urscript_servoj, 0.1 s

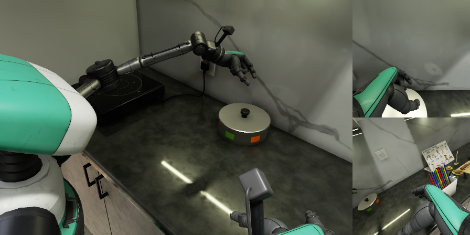R joints 43 62 12 129 -96 83 -99, 454 -220 1170, 22 77 -59, 95 -31 -5, 96, tips 15 -12 123, 21 106 124, 4 106 125, -13 107 122, -28 104 102. L joints 101 55 -70 73 72 -54 75, 734 323 1106, 45 -57 -69, -78 -62 0, 28, tips 15 -17 125, 15 -76 125, 7 -43 74, -10 -40 66, -22 -39 59. Torso joints 199. Base. Camera 223 -429 1552, 25 78 -58, 95 -30 1
servoj([0.7554, 1.0874, 0.2104, 2.2498, -1.6695, 1.4520, -1.7312]) # right
rq_move(0) # right
set_thumb([0.015, -0.012, 0.123]) # right
set_index([0.021, 0.106, 0.124]) # right
set_middle([0.004, 0.106, 0.125]) # right
set_ring([-0.013, 0.107, 0.122]) # right
set_little([-0.028, 0.104, 0.102]) # right
servoj([1.7556, 0.9527, -1.2218, 1.2781, 1.2481, -0.9428, 1.3063]) # left
rq_move(181) # left
set_thumb([0.015, -0.017, 0.125]) # left
set_index([0.015, -0.076, 0.125]) # left
set_middle([0.007, -0.043, 0.074]) # left
set_ring([-0.010, -0.040, 0.066]) # left
set_little([-0.022, -0.039, 0.059]) # left
set_torso([0.199])
set_base([0.000, 0.000, 0.0000])

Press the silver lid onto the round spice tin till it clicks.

servoj([0.7565, 1.0878, 0.2089, 2.2497, -1.6699, 1.4518, -1.7306]) # right
servoj([1.8009, 0.9293, -1.2214, 1.2784, 1.1824, -1.0132, 1.3978]) # left
rq_move(180) # left
set_little([-0.021, -0.039, 0.059]) # left
set_base([0.000, 0.000, 0.0001])
